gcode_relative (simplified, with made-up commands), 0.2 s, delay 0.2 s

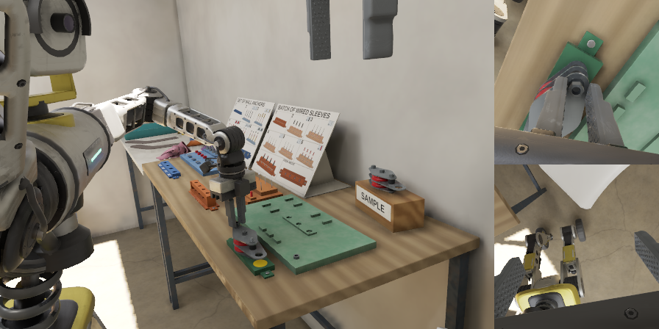R 398 -243 1310, 0 0 -100, 0 -100 0, 110. L 347 305 912, 0 1 -100, 86 51 0, 20. Base. Camera 246 -583 1308, 15 95 -27, 98 -18 -9

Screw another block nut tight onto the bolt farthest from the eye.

T2 G91 G1 X0.1 Y0.2 Z0.6 A0.2 B-0.2 C25.0 S20.1
